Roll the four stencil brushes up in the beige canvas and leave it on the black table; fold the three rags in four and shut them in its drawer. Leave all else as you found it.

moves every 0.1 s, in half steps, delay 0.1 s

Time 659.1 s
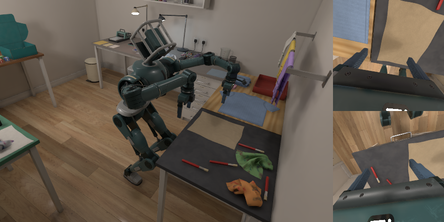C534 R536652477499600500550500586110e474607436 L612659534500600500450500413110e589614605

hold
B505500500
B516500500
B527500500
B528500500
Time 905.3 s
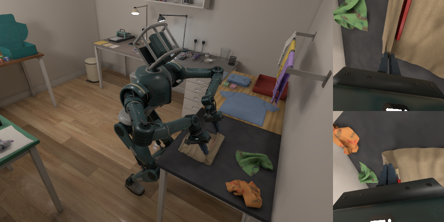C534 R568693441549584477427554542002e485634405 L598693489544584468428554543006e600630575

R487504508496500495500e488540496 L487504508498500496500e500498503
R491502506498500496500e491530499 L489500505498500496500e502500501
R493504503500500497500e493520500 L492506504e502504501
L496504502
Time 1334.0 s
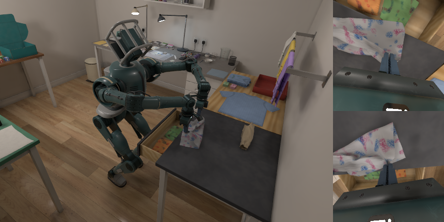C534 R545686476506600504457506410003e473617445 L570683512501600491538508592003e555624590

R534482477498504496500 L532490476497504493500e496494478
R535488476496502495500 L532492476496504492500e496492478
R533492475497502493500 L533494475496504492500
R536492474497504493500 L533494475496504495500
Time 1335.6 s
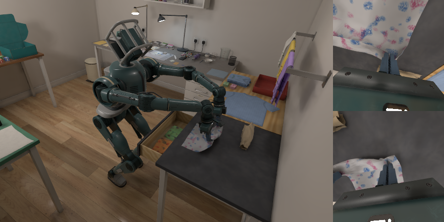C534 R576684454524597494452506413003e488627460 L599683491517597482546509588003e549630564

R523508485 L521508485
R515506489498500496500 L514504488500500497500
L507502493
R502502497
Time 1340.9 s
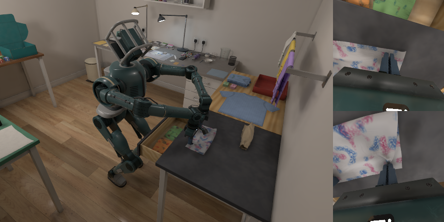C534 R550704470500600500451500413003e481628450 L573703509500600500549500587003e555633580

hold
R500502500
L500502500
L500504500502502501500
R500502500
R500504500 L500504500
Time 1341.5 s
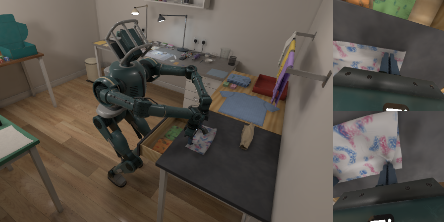C534 R550704470500600500451500413003e481628450 L573703509500600500550500587003e555633580

R496504499 L496504499
R490504500 L490504500
R484504498 L486504499
R481502499 L483502500
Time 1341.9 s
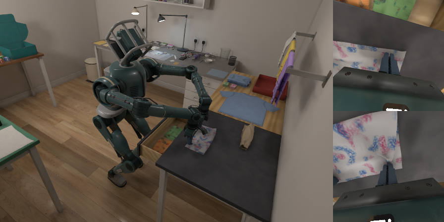C534 R548704470500600500451500413003e479628448 L571703509500600500550500587003e555633580

R478502499 L478502499
R477504498 L477502498
R477502498 L477502498
R476502500 L478502499
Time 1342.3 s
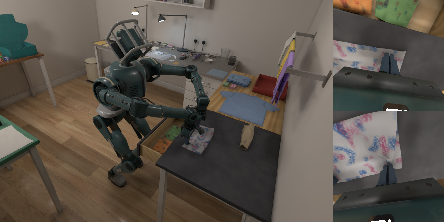C534 R544704470500600500451500413003e476627445 L567703508500600500550500587003e555633580

R474502499 L478502499
R475502497 L477502498
R477502498 L477502498
R476502500 L477502498
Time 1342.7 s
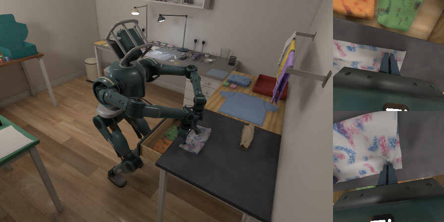C534 R538704470500600500451500413003e473625442 L561703508500600500550500587003e555632581

R477502498 L478502499
R480502498 L481502499
R484502498 L484502498
R488502499 L487502498
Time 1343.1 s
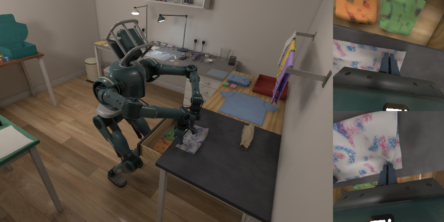C534 R534704469500600500451500413003e469624439 L558703508500600500550500587003e555632581

R493502500
hold
hold
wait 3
R500502500500502500507 L500502500500500500510
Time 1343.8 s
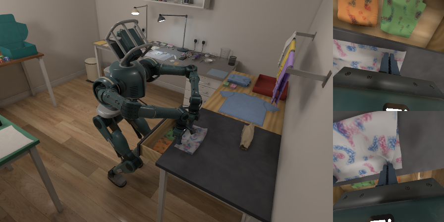C534 R533704469500600500451500413003e469624439 L557703508500600500550500587003e555632581

R498502499 L500502503500500500506
R498502496500500500508 L502502504500500500506
R498502496
R498502496500500500504 L503502502500500500505
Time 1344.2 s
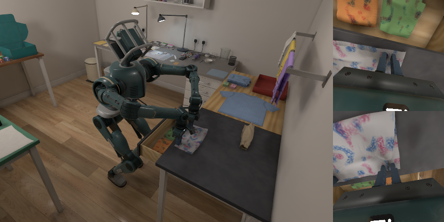C534 R533704469500600500451500413014e468624439 L557704508500600500550500587013e555632581

R497502493 L504502505
R497502493500500500505 L504502505500500500504
L504504505
R498502496500500500504 L502504504500500500505
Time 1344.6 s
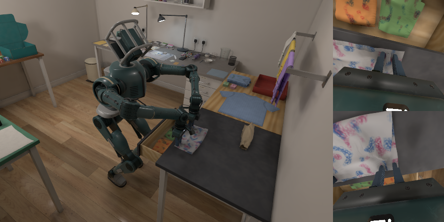C534 R532704468501600500451500413023e467624438 L557704509500600500550500587022e555632582

R498502496 L504502505
R498502496500500500504 L504502505500500500504
R497502493 L504504505
R497502493499500502505 L502502504500500500505
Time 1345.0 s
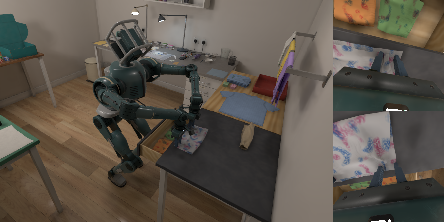C534 R531704467501600500451500413031e467624437 L558704510500600500550500587031e555632583

L502502504
R500502497 L502504504
R498502496 L502502504
L502502504502500501497
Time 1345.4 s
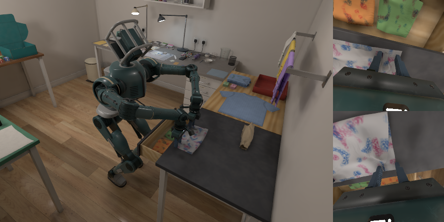C534 R531704466500600500451500413036e466624437 L558704511500600500550501587036e556632584

L502502501502500501490
hold
L500502500501500498509
hold
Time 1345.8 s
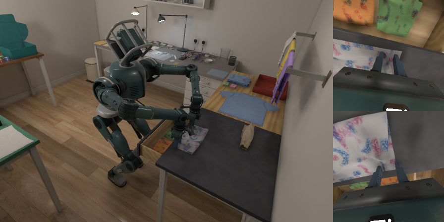C534 R531704466500600500451500413036e466624437 L558704511500600500550500587032e556632584

hold
hold
L500502500
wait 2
R501496498 L500496500
R501490498 L500490500
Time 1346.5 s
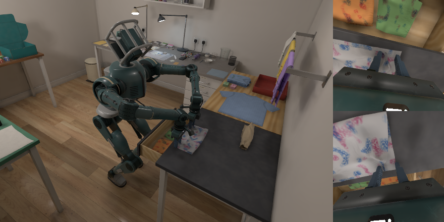C534 R531704466500600499451499413036e466624437 L558703511500600500550500587036e556632584

R500482500 L500482500
R500478500500500500478 L502476501500500500478
R498478499 L504478505
R498480496 L507484510
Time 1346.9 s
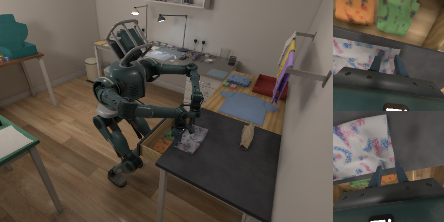C534 R531699466500600499451499413036e465622437 L559699512500600500550500587020e556630585

R495486489 L511492515
R494496484 L513498517500500500484
R494508484 L511506515
R495514489500500500472 L509512511
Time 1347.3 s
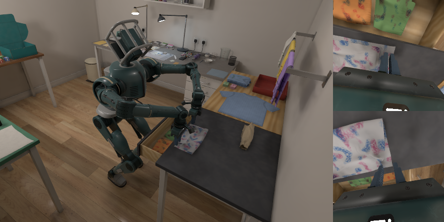C534 R530699463500600499451499413014e463622435 L562699515500600500550500587000e556630589

R497518493 L505520506
R500520497 L502522501
R504516505 L494514491
R508508516 L488506482
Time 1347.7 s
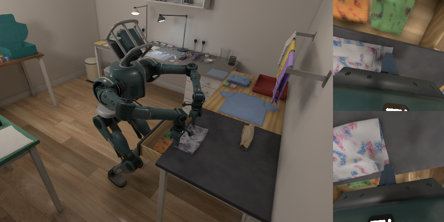C534 R530703463500600499451499413000e464623435 L561702514500600500550500587000e556632588

R510502520 L486502478e496494478
R512500518 L488500479
R512500518 L488500479
R510500520 L486500478
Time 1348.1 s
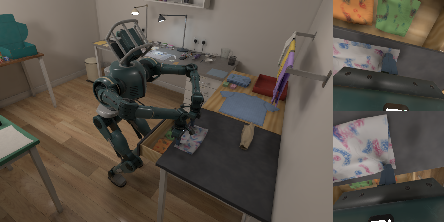C534 R532703467500600499451499413000e467624438 L559703510500600500550500587000e555632583

R512500518 L488500479
R510500517 L490500483
R506500512 L492500487
R504500508 L494500491
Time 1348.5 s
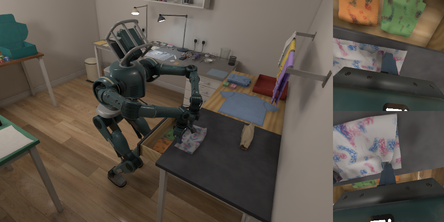C534 R534703470500600499451499413000e469624440 L556703506500600500550500587000e555632580

hold
hold
L500500500
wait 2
R500504500 L500506500
R502508501 L500512500
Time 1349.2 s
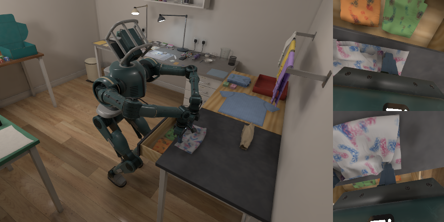C534 R534703471500600499451499413000e470624440 L556703506500600500550500587000e555632579

L500510500
R500504500 L500504500
L500504500
R498504499
R498504496
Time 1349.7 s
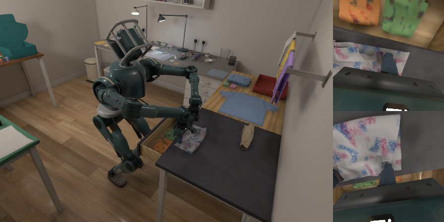C534 R534704471500600499451500413000e470624440 L556704506500600500550500587000e555633579

R496504492 L500502500
R494502488
R492502487
R491504486
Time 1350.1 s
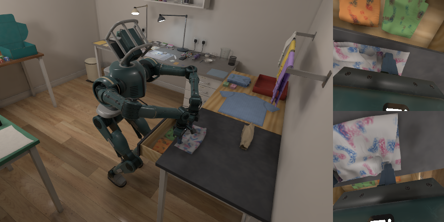C534 R533704469500600500451500413000e469624439 L556704506500600500550500587000e555633579

R492502484
R490502483
R490502483
R492500484
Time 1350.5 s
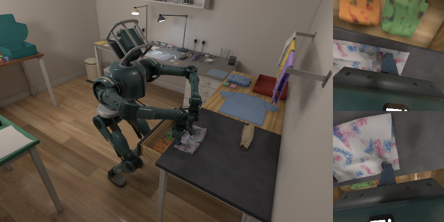C534 R531704465500600500451500413000e466625437 L556704506500600500550500587000e555633579

R492502484
R493502485
R492502487
R493504490
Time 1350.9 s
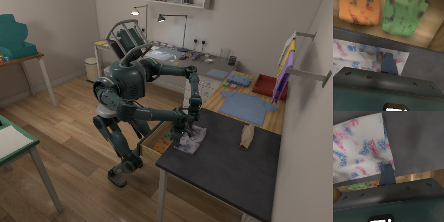C534 R530705462500600499451500413000e464625435 L556704506500600500550500587000e555633579

R496504492
hold
hold
hold
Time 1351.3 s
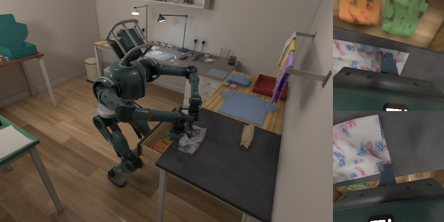C534 R529705461500600500451500413000e463625435 L556704506500600500550500587000e555633579

L502498501
L502494501
L502490501
L503486500
L501484498
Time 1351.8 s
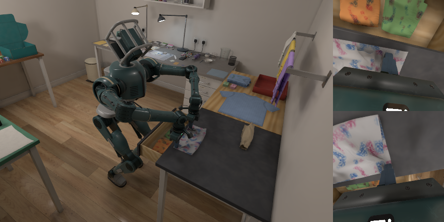C534 R529705461500600499451500413000e463625434 L556702506500600500550500587000e555632579

L500486497
L497494493
L495500489
L494506488
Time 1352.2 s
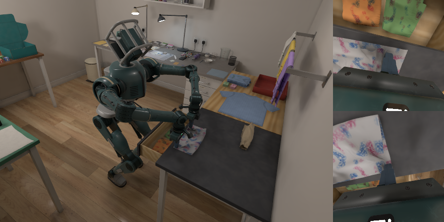C534 R529705461500600499451500413000e463625434 L556700505500600500550500587000e554632578

L495508489
L496510492
L496510492
L496508495
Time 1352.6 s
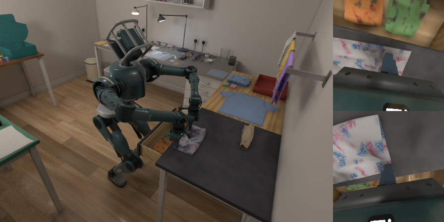C534 R529705461500600499451500413000e463625434 L555702503500600500550500587000e554633576

L498506496
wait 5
L500502500
hold
L500504500
R500502500
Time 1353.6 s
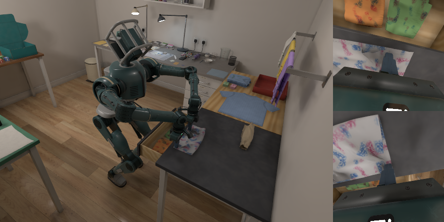C534 R529705461500600499451500413000e463625434 L554703502500600500550500587000e554633576

L500504500
L502504501
L504504505
R500504500 L506504509
L508504513
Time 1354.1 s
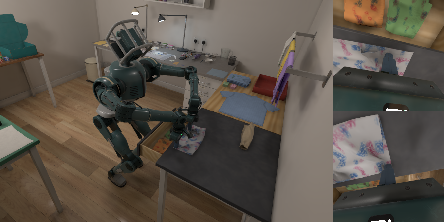C534 R529705461500600499451500413000e463625435 L555703503500600500550500587000e554633577

L510504517
R500502500 L509504519
L509504519
L510502517
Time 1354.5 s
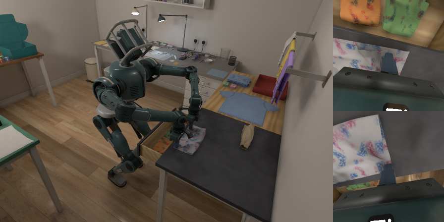C534 R529705461500600499451500413000e463625435 L557704506500600500550500587000e555634580

L510500517
L510502517
L511502515
L510504517
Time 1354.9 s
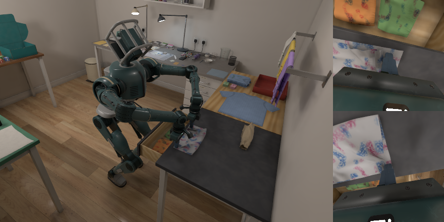C534 R529705461500600499451500413000e463625435 L559704510500600500550500587000e556634584

L510504517
L510504517
L510504517
L508504516
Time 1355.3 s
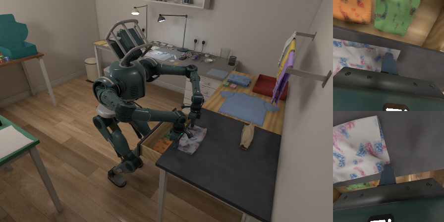C534 R529705461500600500451500413000e463625435 L561704513500600500550500587000e556634587

R498504499 L508504513
hold
hold
hold
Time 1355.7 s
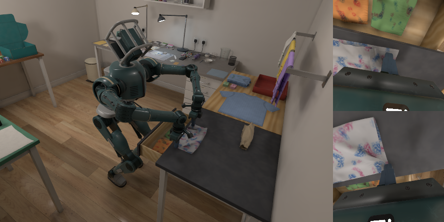C534 R529705461500600500451500413000e463625435 L562704515500600500550500587000e556634589

L500500500
L498494499
L496488495
L491484491
L490486490
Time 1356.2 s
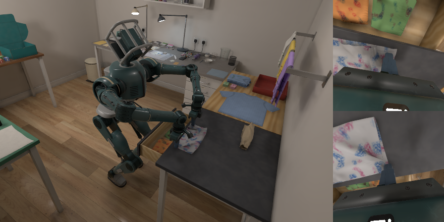C534 R529705461500600500451500413000e463625434 L561702515500600500550500587000e556633588

L489488487
L488492486
L489496485
L489504485
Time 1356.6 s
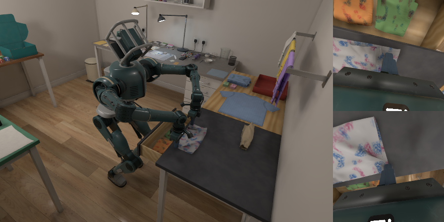C534 R529705461500600499451500413000e463625434 L559700512500600500550500587000e556632585

L489510487
L493512490
L495512489
L496512492
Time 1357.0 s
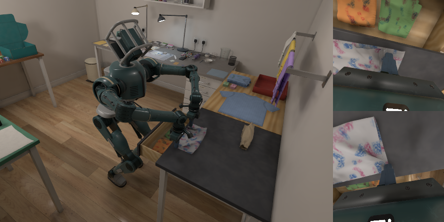C534 R529705461500600499451500413000e463625434 L556702509500600500550500587000e555634583

L498508496
L500504497
hold
hold
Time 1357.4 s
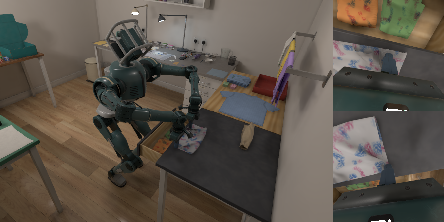C534 R529705461500600499451500413000e463625434 L556703508500600500550500587000e555634582

hold
L500502500
R500502500
L500504500499500502500
hold
L500502500
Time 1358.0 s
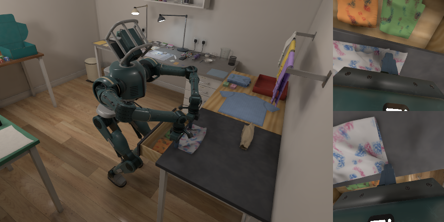C534 R529705461500600499451500413000e463625435 L556704508499600500550501587000e555635582

L500504500
L502504501
L504504505
L505504511
L507504515
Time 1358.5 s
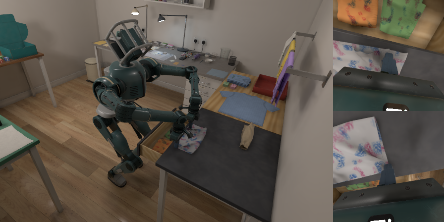C534 R529705461500600499451500413000e463625435 L557704509499600499550501587000e556635583

L508504516
L510502517
L510504517
L511504515
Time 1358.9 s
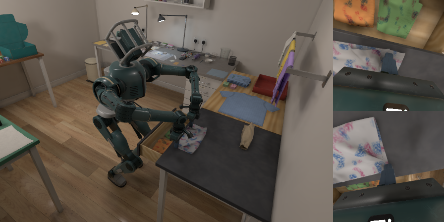C534 R529705461500600499451500413000e463625435 L558704512499600499550501587000e556635586

L510504517
L510504517
L508502516
L508504516
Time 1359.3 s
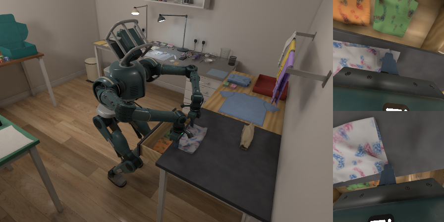C534 R529705461500600499451500413000e463625435 L560704516499600499550501587000e556635589

L508504513
L507502510
L504502508
hold
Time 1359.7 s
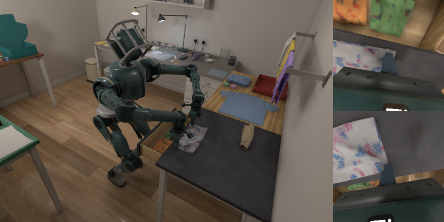C534 R529705461500600500451500413000e463625435 L561704518499600499550501587000e557635592

hold
hold
R500486500 L502486501501486498500
R500470500500498500510 L502470501501470498510
